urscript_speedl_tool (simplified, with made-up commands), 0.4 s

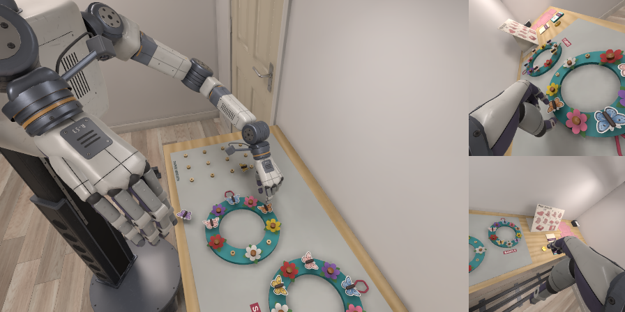R -137 294 221, 0 100 0, 87 0 -50, 96, tips 15 -12 123, 21 106 124, 4 106 125, -13 107 122, -28 104 102. L 104 716 572, 2 100 -5, -42 5 91, 19, tips 15 -23 124, 15 -71 125, 7 -43 69, -10 -42 61, -22 -40 56. Base. Camera 800, 0 68 73, 100 0 0

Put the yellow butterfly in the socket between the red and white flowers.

right: speedl(in_tool([0.000, 0.000, 0.000, 0.00, 0.00, 0.00]), a=5)
right: rq_move(0)
right: set_thumb([0.000, 0.000, 0.000])
right: set_index([0.000, 0.000, 0.000])
right: set_middle([0.000, 0.000, 0.000])
right: set_ring([0.000, 0.000, 0.000])
right: set_little([0.000, 0.000, 0.000])
left: speedl(in_tool([-0.023, 0.154, -0.014, -0.04, -0.05, -1.17]), a=5)
left: rq_move(196)
left: set_thumb([0.000, 0.005, 0.000])
left: set_index([0.000, 0.000, 0.000])
left: set_middle([0.000, 0.000, 0.005])
left: set_ring([0.000, 0.000, 0.006])
left: set_little([-0.001, 0.000, 0.003])
set_base([0.000, 0.000, 0.000])
